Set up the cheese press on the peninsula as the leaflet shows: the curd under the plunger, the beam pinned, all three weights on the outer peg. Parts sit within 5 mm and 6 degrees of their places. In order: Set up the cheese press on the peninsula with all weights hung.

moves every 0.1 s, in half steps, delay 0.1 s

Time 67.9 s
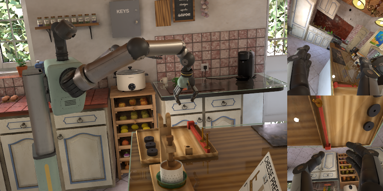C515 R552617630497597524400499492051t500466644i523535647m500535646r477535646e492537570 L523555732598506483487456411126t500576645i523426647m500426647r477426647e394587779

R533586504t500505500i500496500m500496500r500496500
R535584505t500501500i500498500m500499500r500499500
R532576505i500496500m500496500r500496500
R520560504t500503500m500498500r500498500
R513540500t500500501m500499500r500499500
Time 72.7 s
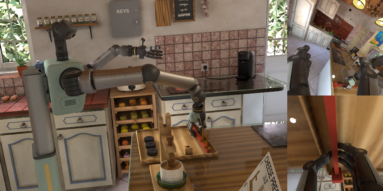C515 R565662634498597524400500492008t500487644i523513646m500513646r477512646e500564585 L523556732598506483487456411126t500576645i523426647m500426647r477426647e394587779

R494430501t500517492m500489496r500490496
R486412501t500516493m500490496
R467410509t500518491i500490496m500489496r500489496
R448420520t500520490i500488495m500487495r500488495
R436430522t500521489r500487495
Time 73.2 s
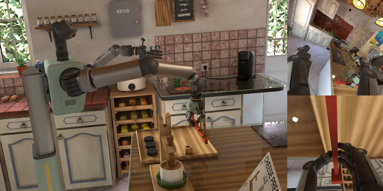C515 R560643636499597525400501492008t500486644i523513646m500513646r477512646e497551577 L523555732598506483487456411126t500576645i523426647m500426647r477426647e394587779

R430436526
R426436528
R426436528
R427438526
R431442524
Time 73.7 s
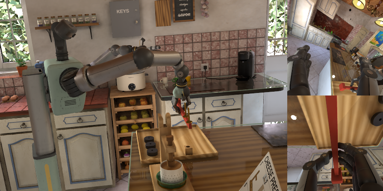C515 R541625643499597525400501492008t500487644i523513646m500512646r477512646e493542568 L523555732598506483487456411126t500576645i523426647m500426647r477426647e394587779

R446456518
R464468512
R482484506
hold
hold
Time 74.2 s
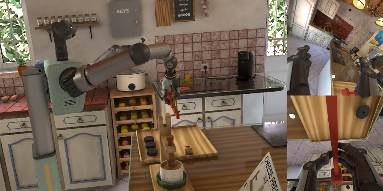C515 R531617647498597525400501492008t500487644i523513646m500512646r477512646e491538567 L523556732598506483487456411126t500576645i523426647m500426647r477426647e394587779

R497498497
R496496499
R496488499e500486510 L496490499e504494498
R498476499e500472510 L497476497e504480498
R498460499e501462508 L497460497e504466498
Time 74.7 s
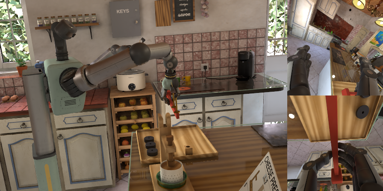C515 R531616647498597525400500492008t500487644i523513646m500512646r477512646e491535567 L523554732598506483487456411126t500576645i523426647m500426647r477426647e394585779

R497450497e501456508 L497450497e507458498
R497446497e501454508 L497446497e508454499
R497452497e502458510 L498452499e507458498
R498454499e502460510 L498456499e504460498
R498460499t500521490i500487495m500486494r500488495e502462510 L498462499e504462498
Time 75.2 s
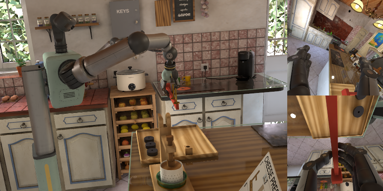C515 R531603647498597525400500492008t500487644i523513646m500512646r477512646e491523567 L523541732598506483487456411126t500576645i523426647m500426647r477426647e395573779

R498460499e504462508 L496462499e503464500
R497460497e504462508 L496460499e504464498
R497454497e502458507 L497454497e504460498
R497460497e504460508 L497462497e501462498
R497472497e504468508 L497474497e498470499
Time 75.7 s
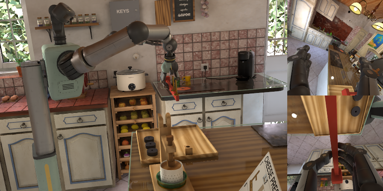C515 R531592647498597525400500492008t500487644i523513646m500512646r477512646e491512567 L523530732598506483487456411126t500576645i523426647m500426647r477426647e395562779

Re504488508
L498496499
hold
hold
hold
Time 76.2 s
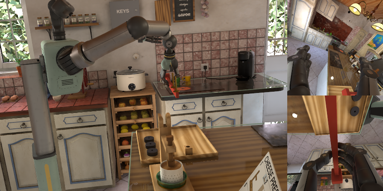C515 R531590647498597525400500492008t500487644i523513646m500512646r477512646e491510567 L524529733598506483487456411126t500576645i523426647m500426647r477426647e394560779

B500500499
B500497492
B499492481
R499498494 B497488468
R500498490500500500500 B496483455
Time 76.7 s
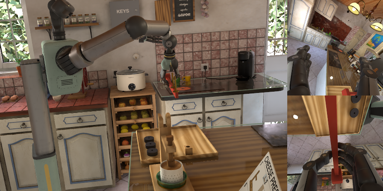C515 R532590641499597524400500496008t500486644i523513646m500512646r477512646e487510558 L527529726598506479484455412126t500576645i523426647m500426647r477426647e403560774

B496479445
B495476437
R497498495 B494474431
B493473426
B493473425
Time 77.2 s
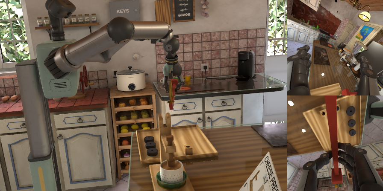C515 R530590590505597524402500519008t500486644i523513646m500512646r477512646e466510519 L546529674590506457464456418126t500576645i523426647m500426647r477426647e437560750

B493472425
B494473429
B495476435
B495479443
B496483454
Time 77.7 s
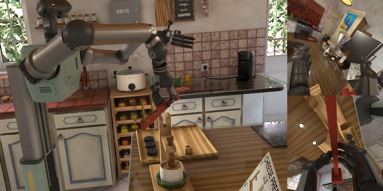C515 R513590535511597522410500544008t500486644i523513646m500512646r477512646e435510486 L550528612575507435443456430126t500576645i523426647m500426647r477426647e465560717

B497487465
B499492478
B500497491
hold
hold
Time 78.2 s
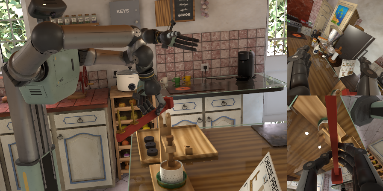C515 R504590519513597521415500552008t500486644i523513646m500512646r477512646e425510478 L548528592569506428437456436126t500576645i523426647m500426647r477426647e471560706

hold
hold
hold
hold
hold
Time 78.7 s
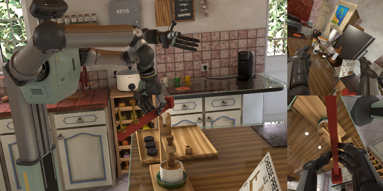C515 R505590519513597521415500552008t500486644i523513646m500512646r477512646e425510478 L548528593569506428437456436126t500576645i523426647m500426647r477426647e471560706

hold
Rt500520491i500487494r500488496
hold
R502498501500492500500
R507498503498484499500
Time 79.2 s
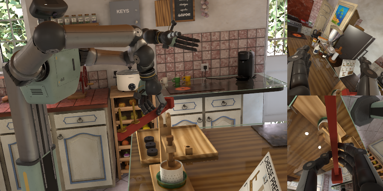C515 R505590519513597521414500551008t500486644i523512646m500512646r477512647e425510479 L549528593569506428437456436126t500576645i523426647m500426647r477426647e471560706

R515500507498476499500
R520502511498468499500
R524502512498464499500
R524502512497464497500
R522502510497466497500
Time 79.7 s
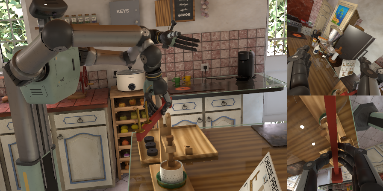C515 R511591522508597522404501526008t500486644i523512646m500512646r477512647e433509486 L549528593569506428437456436126t500576645i523426647m500426647r477426647e471560706

R522502510498464499500
R522500510498464499500
R522500510497466497500
R518500507497474497500
R509500505498482499500
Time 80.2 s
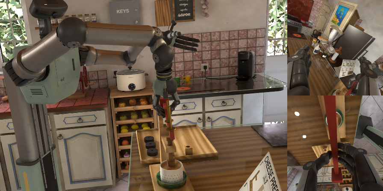C515 R518592525501598522400503494008t500486644i523512646m500512646r477512647e441508498 L549528593569506428437456436126t500576645i523426647m500426647r477426647e471560706

R502498501
hold
hold
hold
hold
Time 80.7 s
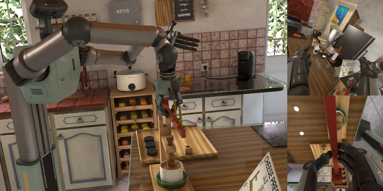C515 R519592525501598521401503488008t500486645i523512646m500512646r477512647e442508500 L549528593569506428437456436126t500576645i523426647m500426647r477426647e471560706

hold
R496500499
R494500498
hold
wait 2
R491508495502502504500
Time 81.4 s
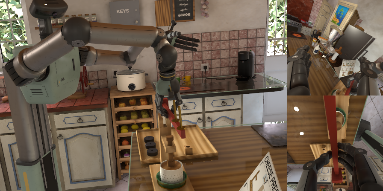C515 R519592525501598521401503488008t500486645i523512646m500512646r477512647e442508499 L549528593569506428437456436126t500576645i523426647m500426647r477426647e471560706

R486518489503504505500
R486524489
R489522494502502501500
R494522498
R496520499
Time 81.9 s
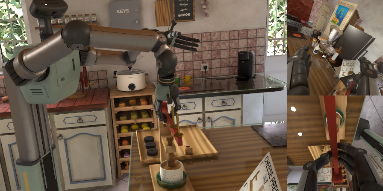C515 R517598523498597523400500491008t500486645i523512646m500512646r477512647e442512497 L549528593569506428437456436126t500576645i523426647m500426647r477426647e471560706

R497520500
R497520500
R497520500
R496520499
R496520499
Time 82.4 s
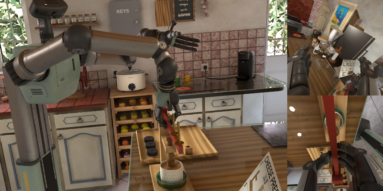C515 R517604523498597523400500490008t500486645i523512646m500512646r477512647e443515496 L549528593569506428437456436126t500576645i523426647m500426647r477426647e471560706

R497518500500500500500
R497510500
hold
hold
Rt500517492i500494498r500494498
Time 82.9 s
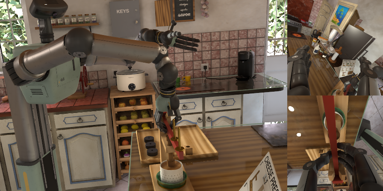C515 R517608523498597524400500490008t500486645i523512646m500512646r477512647e443517496 L549528593569506428437456436126t500576645i523426647m500426647r477426647e471560706

Rt500510497i500502501m500496499r500502501
Rt500486506i500529507m500520505r500535506
Rt500457506i500566498m500538505r500572494
Rt500443501i500576487m500554500r500578483
Rt500457498r500557477
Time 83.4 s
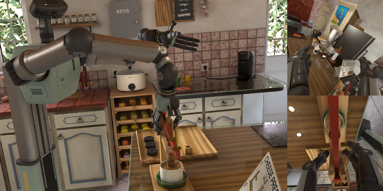C515 R517608523498597523400500490073t500456652i523569649m500546652r477573647e443517496 L549528593569506428437456436126t500576645i523426647m500426647r477426647e471560706

R496500499t500469493i500527486m500528494
Ri500511492r500513491
Ri500507494
R496496499i500508493m500501499
R493480499t500502501i500504496m500494502r500499501
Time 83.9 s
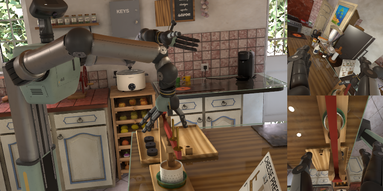C515 R517608523498597523400500490126t500426645i523599632m500573647r477602629e443517496 L549528593569506428437456436126t500576645i523426647m500426647r477426647e471560706

R490458500t500500499i500504497m500499500r500501500
R485438506500496500500t500501500m500499500
R481430518498492499500t500506502i500498502m500490503r500498502
R481448539498482496500t500500499i500499500m500500499r500499500
R482466560497472495500t500503499m500499499e502468530
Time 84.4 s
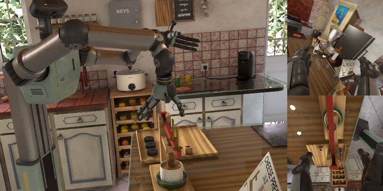C515 R513593527498597522401502483119t500430646i523601631m500566649r477601631e440508496 L548528593569506428437456436126t500576645i523426647m500426647r477426647e471560706

R485484570495468493500t500502499i500502498m500501498r500502498
R486490574495468493500t500503499m500498499
R485492576495466493500t500504499m500497499
R484492574496466492500t500504500m500496500
R485494573496466492500t500503500m500496500
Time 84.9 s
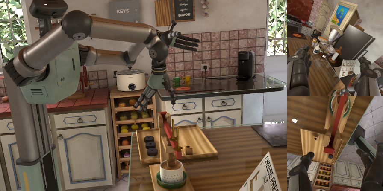C515 R510591548498599517412506453112t500434645i523603629m500564647r477600632e442502505 L549528593569506428437456436126t500576645i523426647m500426647r477426647e471560706

R486496571496466492500t500503500m500495500
R488500572496466492500t500503500m500495500
R492504573496466492500t500504500m500495500
R495508573496466492500m500495500
R495510570496468492500t500504500m500495500
